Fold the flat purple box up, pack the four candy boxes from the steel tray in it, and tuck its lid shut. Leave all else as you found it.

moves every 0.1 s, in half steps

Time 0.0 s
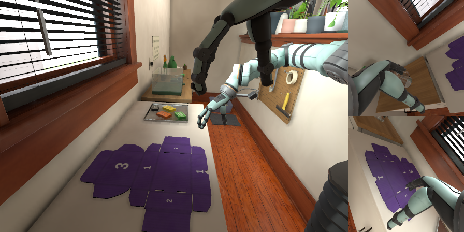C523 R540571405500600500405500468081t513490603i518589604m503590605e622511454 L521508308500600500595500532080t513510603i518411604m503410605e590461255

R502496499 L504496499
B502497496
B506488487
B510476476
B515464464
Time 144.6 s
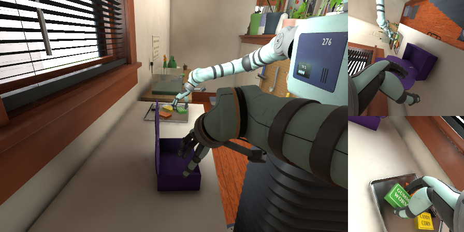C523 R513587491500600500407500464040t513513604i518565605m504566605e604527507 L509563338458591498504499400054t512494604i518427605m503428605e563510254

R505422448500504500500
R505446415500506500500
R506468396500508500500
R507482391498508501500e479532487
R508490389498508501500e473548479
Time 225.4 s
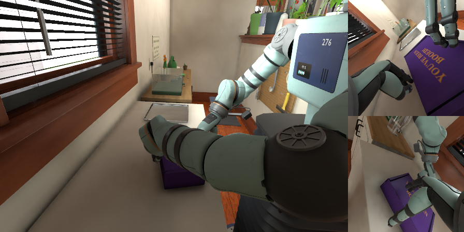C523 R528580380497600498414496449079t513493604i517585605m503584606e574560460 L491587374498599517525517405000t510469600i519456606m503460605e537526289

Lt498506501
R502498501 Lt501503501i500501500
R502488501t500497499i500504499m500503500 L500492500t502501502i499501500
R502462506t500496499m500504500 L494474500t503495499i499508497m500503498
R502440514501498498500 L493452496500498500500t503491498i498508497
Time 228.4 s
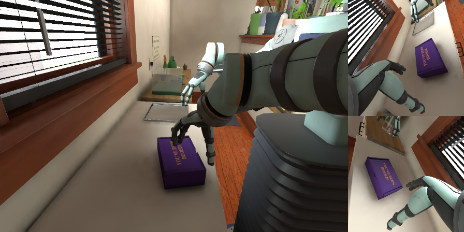C523 R524554424500600499418500442081t513489603i518589604m503590605e581541492 L514554338500600500565500424080t512510603i518411604m503410605e558490256

hold
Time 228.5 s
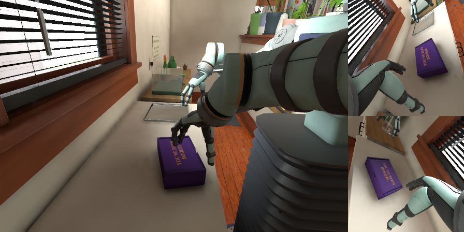C523 R524554424500600499418500442081t513489603i518589604m503590605e581541492 L514554338500600500565500424080t512510603i518411604m503410605e558490256

hold
hold
hold
hold
hold
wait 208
done
